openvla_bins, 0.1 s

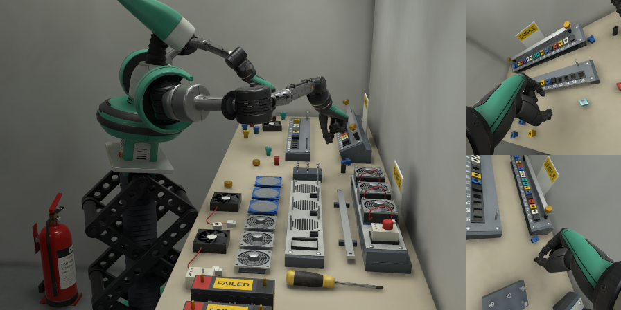R 316 -51 1880, 1 95 32, 75 -22 62, 0, tips 15 40 124, 17 54 126, 7 44 74, -10 40 66, -21 39 59. L 117 -165 2112, 1 95 31, -96 10 -27, 19, tips 15 -23 124, 15 -71 125, 6 -43 74, -10 -40 66, -21 -39 60. Base. Camera 1509, -1 -95 -31

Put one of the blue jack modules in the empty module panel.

128 128 128 128 128 128 0 129 135 126 129 121 125 128 128 125 128 128 125 128 128 126 128 128 128 128 128 128 51 128 128 128 128 128 128 128 128 128 128 128 128 128 128 128 128 128 128
